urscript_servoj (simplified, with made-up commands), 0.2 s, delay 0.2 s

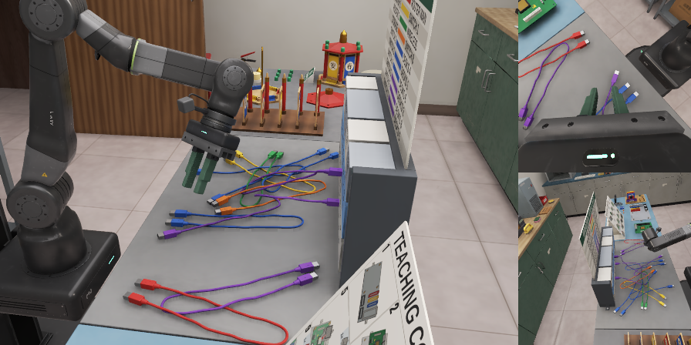R joints -11 22 84 -21 97 137, 454 -69 116, -29 -43 -86, -82 57 0, 26. Torso joints 253. Base. Camera 699 -855 591, -13 87 -48, 99 14 0
servoj([-0.1876, 0.3858, 1.4581, -0.3743, 1.6922, 2.3988])
rq_move(195)
set_torso([0.253])
set_base([0.000, 0.000, 0.0000])

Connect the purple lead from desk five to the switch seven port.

servoj([-0.0832, 0.4090, 1.5540, -0.2361, 1.6480, 2.6909])
